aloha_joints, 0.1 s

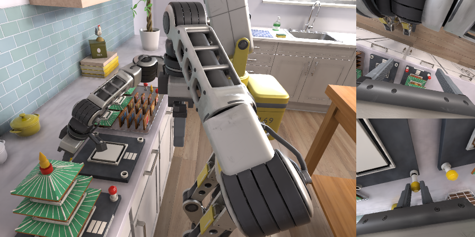R joints 94 -15 -102 53 -107 76 -100, 556 120 985, 47 -6 -88, 13 99 0, 23. L joints 156 69 -98 128 -35 115 -110, 200 259 1233, 0 0 -100, 0 100 0, 110. Torso joints 438. Base. Camera 206 669 1516, -1 -84 -55, -100 -2 4
[2.729, 1.211, -1.712, 2.232, -0.612, 2.009, -1.918, 1.00, 1.639, -0.270, -1.781, 0.929, -1.868, 1.322, -1.739, 0.21, 0.438, 0.000, 0.000, 0.000]

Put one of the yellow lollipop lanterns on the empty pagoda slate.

[2.729, 1.211, -1.712, 2.233, -0.612, 2.009, -1.918, 1.00, 1.631, -0.272, -1.786, 0.925, -1.872, 1.316, -1.737, 0.19, 0.438, 0.000, 0.000, 0.000]
